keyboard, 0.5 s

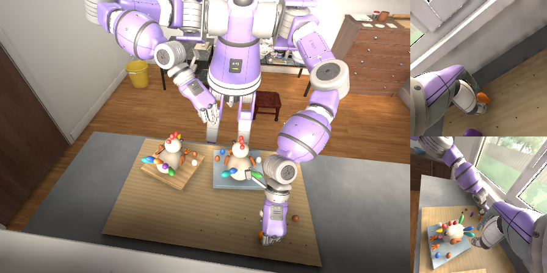R 16 443 510, 20 98 4, 61 -9 -79, 10, tips 15 29 125, 15 65 125, 7 44 74, -10 41 66. L 180 669 235, 0 100 1, 10 -1 99, 19, tips 15 -23 124, 15 -71 125, 6 -43 74, -10 -40 66. Base. Camera 728, 0 72 70, 100 0 0

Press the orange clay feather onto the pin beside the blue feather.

L> f4 x10 thumb 0 -6 0 index 0 7 0
